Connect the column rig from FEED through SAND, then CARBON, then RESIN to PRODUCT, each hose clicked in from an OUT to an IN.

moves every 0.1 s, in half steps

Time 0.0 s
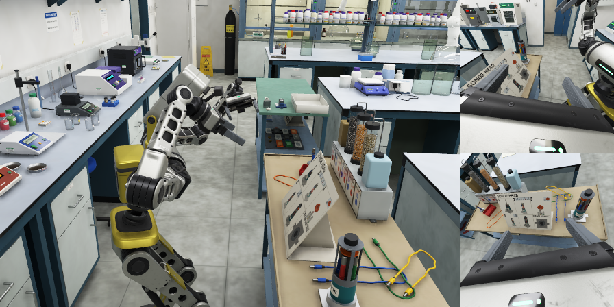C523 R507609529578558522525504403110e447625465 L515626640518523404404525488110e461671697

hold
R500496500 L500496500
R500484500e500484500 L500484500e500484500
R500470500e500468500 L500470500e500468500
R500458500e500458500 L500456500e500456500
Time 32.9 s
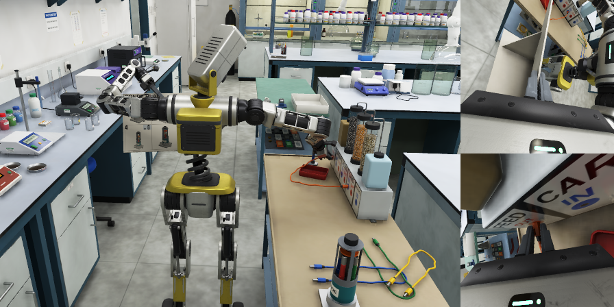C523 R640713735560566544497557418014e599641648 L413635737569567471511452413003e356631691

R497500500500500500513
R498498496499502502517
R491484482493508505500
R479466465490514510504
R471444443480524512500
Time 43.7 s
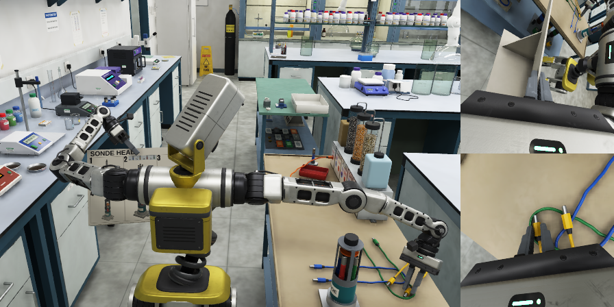C523 R646725490466588466431501572015e597654516 L407663614569567473512452413003e351658567

hold
hold
hold
hold
hold
hold
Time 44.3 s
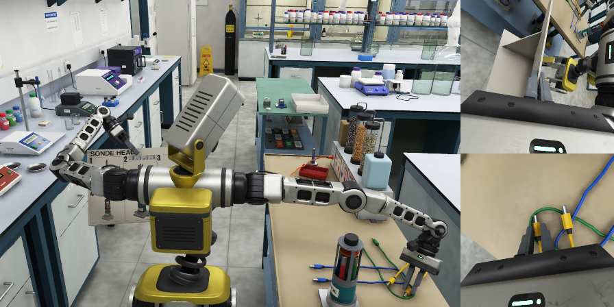C523 R646725490466588466431501572015e597654516 L407663614569567473512452413003e351658567

hold
hold
hold
hold
hold
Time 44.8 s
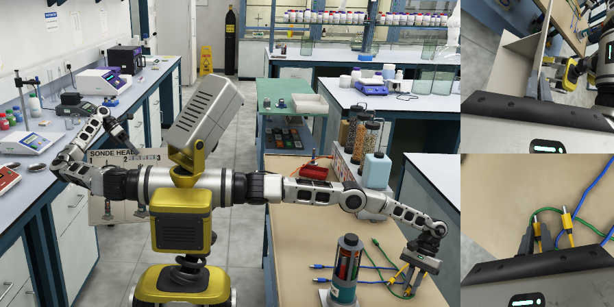C523 R646725490466588466431501572015e597654516 L407663614569567473512452413003e351658567

R501484498502496501500e500488487
R500466497502490504500e499470473 Le499498502
R498458496502488504500e492458462
R504450495503486500500e489448454
R507442498505484494500e486438449 Le500500500
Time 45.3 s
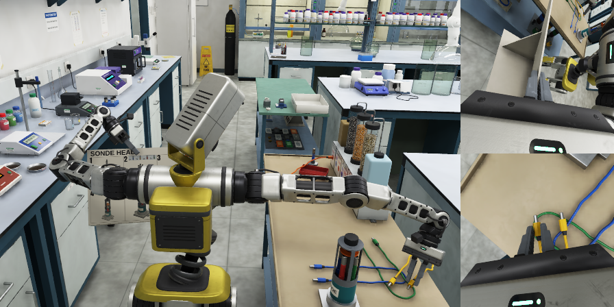C523 R646715490468588465424498565015e596646508 L407663614569567473512452413003e351657567

R507440495506480492500
R507430495503476490500
R511408493504468485500
R511388493503458481500
R508376494498452480500
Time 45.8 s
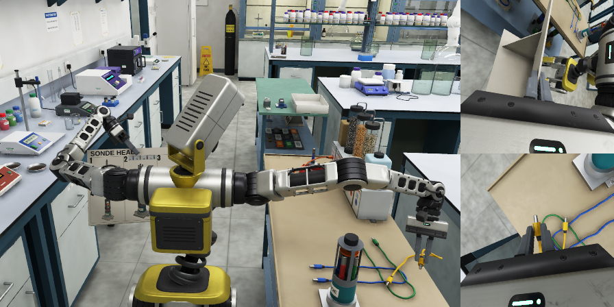C523 R649691488492592461408508539015e587624495 L407663614569567473512452413003e351658567

R505376497495450481500
R504378498493448481500
R500382500491448482500e431430473
R497392503489452485500e436442477
R495402509489454488500e454492449
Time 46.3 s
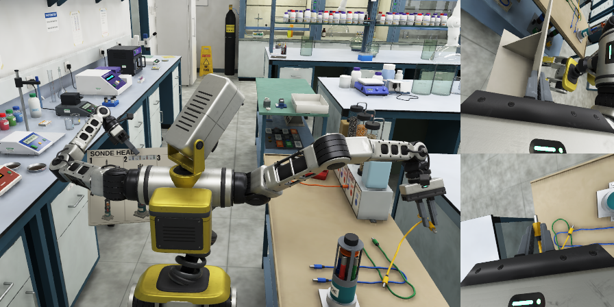C523 R649659489526587457404525492015e569604487 L406663614569567473512452413003e351658567

R494400510486450488500e474554413
R491388508486446486500e489580413
R487378510484446484500e496570439
R482376516482444485500e498546465
R478380523479442485500e504536480
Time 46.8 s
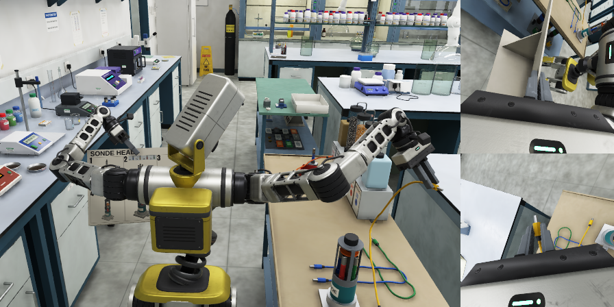C523 R646631492554576466422532447015e565618469 L407663614569567473512452413003e351658567

R477382528480442483500e512532492
R474384531481442482500e523530504
R470386532481442482500e518512510
R465386536481444479500e511496512
R461386540482446475500e507490511
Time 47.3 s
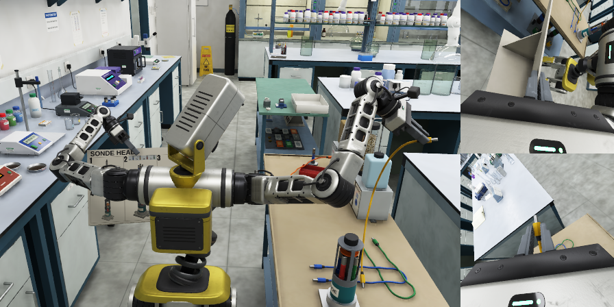C523 R637599500579560489466528410015e568623469 L407663614569567473512452413003e351658567

R457388542483448470500e508490512
R454392545484450466500e502486510
R453404541479456466500e503486513
R451420534472466471500e500482513
R461446525474476481500
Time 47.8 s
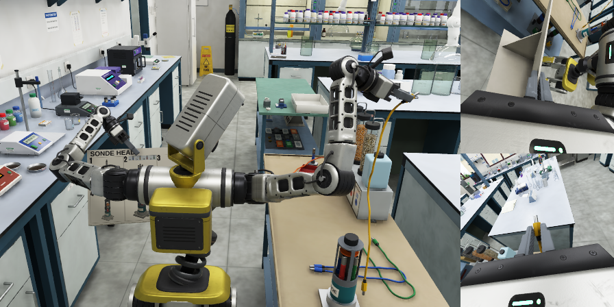C523 R624572511592536516513511401015e568618473 L407663614569567473512452413003e351658567

R474470515478486489500
R488488505485494496500
hold
hold
hold
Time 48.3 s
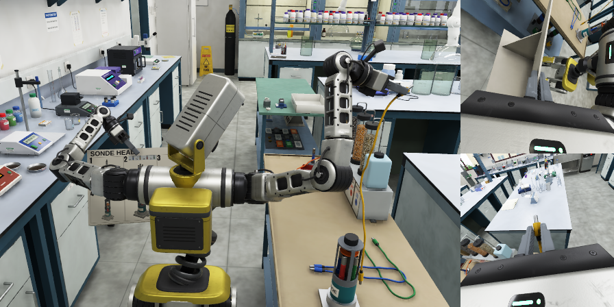C523 R621568513593533518519499402015e567615473 L407663614569567473512452413003e351658567

hold
hold
hold
hold
hold
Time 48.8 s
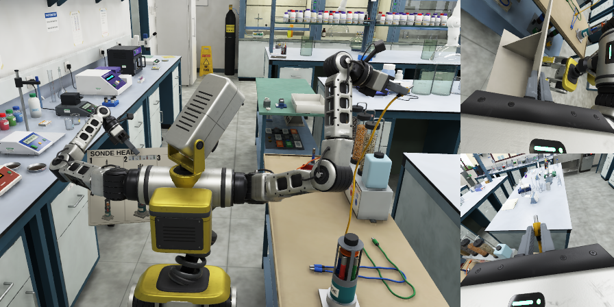C523 R621568513593533518519500402015e567615473 L407663614569567473512452413003e351658567

hold
hold
hold
hold
hold
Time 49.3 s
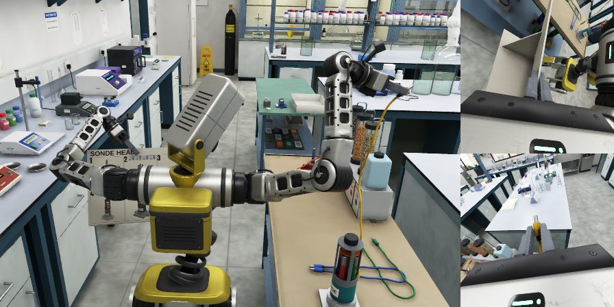C523 R621568513593533518519500402015e567615473 L407663614569567473512452413003e351658567

hold
hold
hold
hold
hold
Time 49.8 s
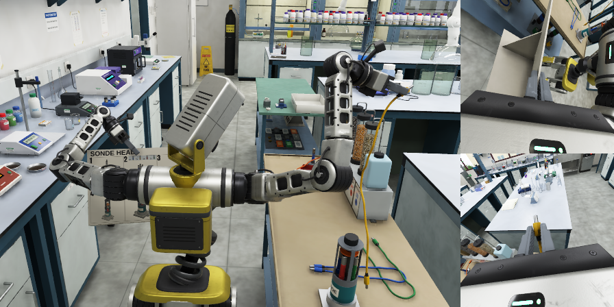C523 R621568513593533518519500402015e567615473 L407663614569567473512452413003e351658567

hold
hold
hold
hold
hold
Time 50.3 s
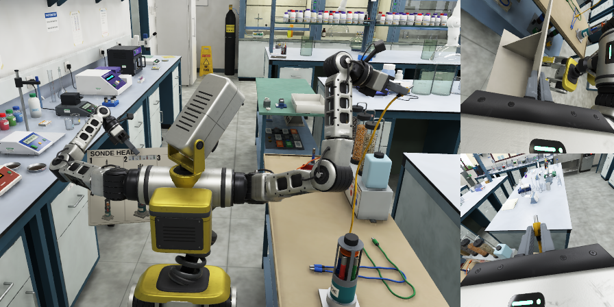C523 R621568513593533518519500402015e567615473 L407663614569567473512452413003e351658567

hold
hold
hold
hold
hold
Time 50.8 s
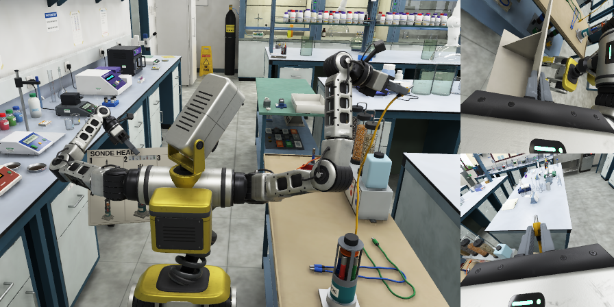C523 R621568513593533518519500402015e567615473 L407663614569567473512452413003e351658567

hold
hold
hold
hold
hold
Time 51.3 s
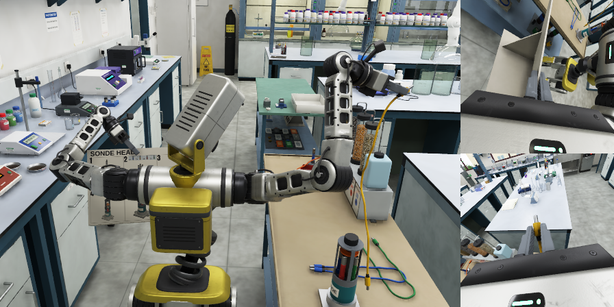C523 R621568513593533518519500402015e567615473 L407663614569567473512452413003e351658567

hold
hold
hold
hold
hold
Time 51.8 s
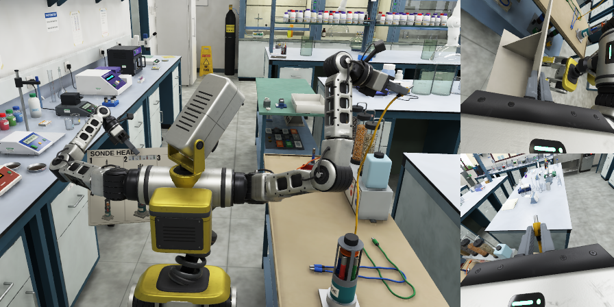C523 R621568513593533518519500402015e567615473 L407663614569567473512452413003e351658567

hold
hold
hold
hold
hold
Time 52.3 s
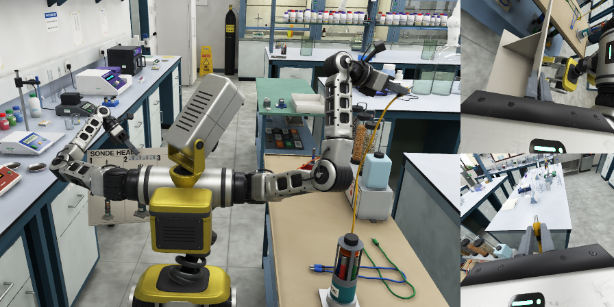C523 R621568513593533518519500402015e567615473 L407663614569567473512452413003e351658567

hold
R500498500 L500496500
R500488500e500488500 L500486500e502488501
R500472500e500472500 L500470500e500472500
R498458499e499458502 L498456499e502460501
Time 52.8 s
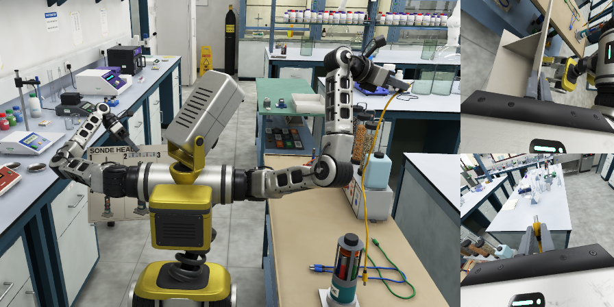C523 R621564513593533518519500402015e567612473 L407659614569567473512452413003e351655567

R500448497e496450505 L498446499e502456504
R500452500e497454503 L500450500e502458504
R500458500e500460500 L502458501e502460501
R500460500e500460500 L500460500e500460500
R500462500e501462498 L501462498e500462500
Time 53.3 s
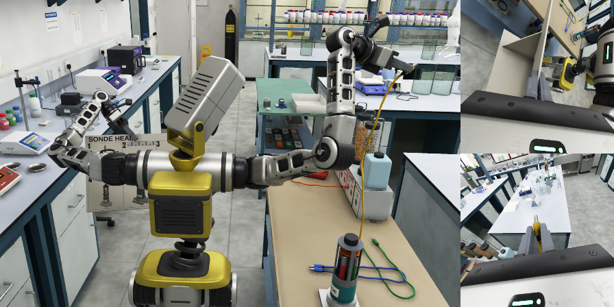C523 R621551513593533518519500402015e566600474 L406646614569567473512452413003e351644568

R500460500e501460498 L500458500e500460500
R501458498e500458500 L500456500e500456500
R500460500e500458500 L500456500e500458500
R500464500e501464498 L500462500e498460499
R500476500e504474495 L500474500e498466496
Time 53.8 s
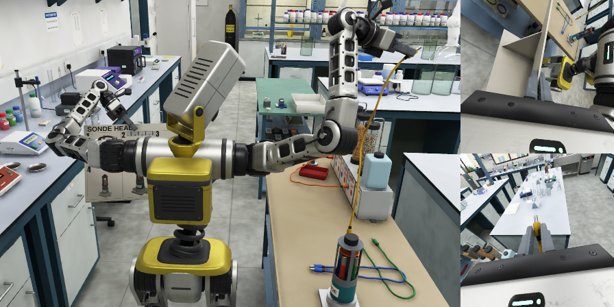C523 R621541513593533518519500402015e566589473 L407636614569567473512452413003e351633567

R500490500
hold
hold
hold
hold
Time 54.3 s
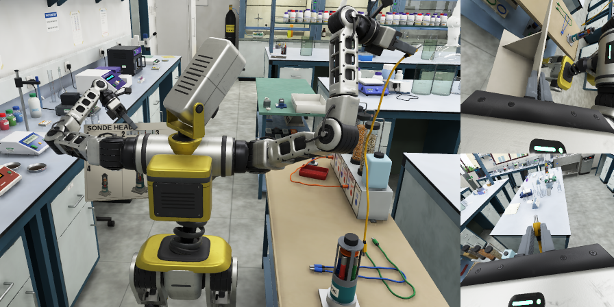C523 R621541513593533518519500402015e567588473 L407636614569567473512452413003e351631567

hold
hold
hold
hold
B503500500
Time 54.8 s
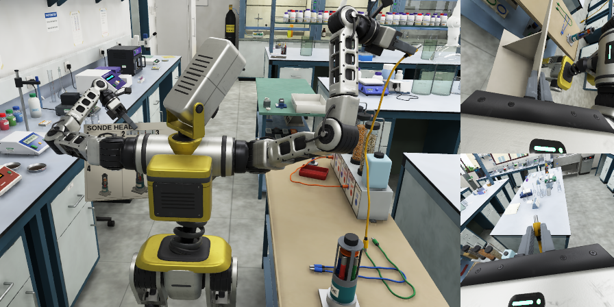C523 R621541513593533518519500402015e567588473 L407635614569567473512452413003e351631567

B509500500
B519500499
B531500499
B541500499
B549500499
